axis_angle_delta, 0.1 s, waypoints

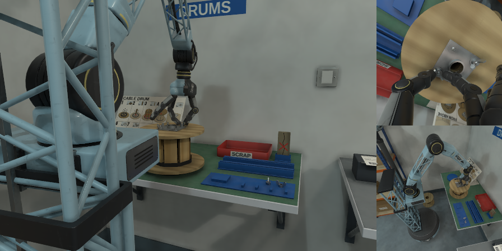R 706 9 1022, -3 5 -100, -37 93 6, 12, tips 0 -19 176, 30 124 157, 0 17 178, -30 124 157. Base. Camera -392 -371 1231, 93 30 -20, 30 -95 -1

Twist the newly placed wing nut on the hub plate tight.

position: 0.0 0.1 -0.2; rotation: -0.02 -0.03 -1.00 2.4; gripper: 1.2; thumb: 0.0 0.0 0.0; index: 0.0 0.0 0.0; middle: 0.0 0.0 0.0; ring: 0.0 0.0 0.1
base: 0.0 0.0 0.0
